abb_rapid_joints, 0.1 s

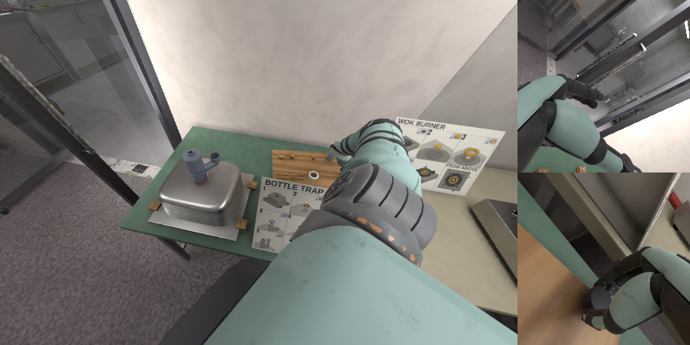R joints 20 81 -86 51 -105 55 -67, 114 -765 39, 0 0 -100, -76 -64 0, 23, tips 13 22 104, 18 57 105, 4 58 105. L joints 15 33 -6 131 47 -54 131, 480 148 432, 43 -90 10, -88 -39 27, 81, tips 13 10 103, 18 -89 104, 3 -89 105. Torso joints 324. Base. Head -46 49. Camera 72 -58 708, 42 -47 -78, -72 -70 4
T_ROB_R: MoveAbsJ [19.6,81.1,-85.8,51.2,-104.6,55.1,-67.1], vmax, fine, tool0;
T_ROB_R: g_MoveTo 23.1;
T_ROB_R: Set_thumb [12.6,22.0,104.1];
T_ROB_R: Set_index [17.7,57.0,105.2];
T_ROB_R: Set_middle [3.6,58.2,105.2];
T_ROB_L: MoveAbsJ [15.4,33.0,-6.3,131.2,47.2,-53.7,130.8], vmax, fine, tool0;
T_ROB_L: g_MoveTo 80.6;
T_ROB_L: Set_thumb [12.7,10.3,103.3];
T_ROB_L: Set_index [17.8,-89.0,104.3];
T_ROB_L: Set_middle [3.4,-89.5,105.3];
Set_torso [323.6];
Set_base [0.0,0.0,0.0];
Set_head [-46.0,48.8];

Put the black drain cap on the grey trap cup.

T_ROB_R: MoveAbsJ [20.3,85.6,-86.0,56.8,-105.5,56.0,-65.9], vmax, fine, tool0;
T_ROB_R: g_MoveTo 8.4;
T_ROB_R: Set_thumb [13.7,34.4,101.1];
T_ROB_R: Set_index [17.1,48.2,103.1];
T_ROB_R: Set_middle [3.8,53.8,103.9];
Set_base [0.0,-0.1,0.0];
Set_head [-45.9,48.8];
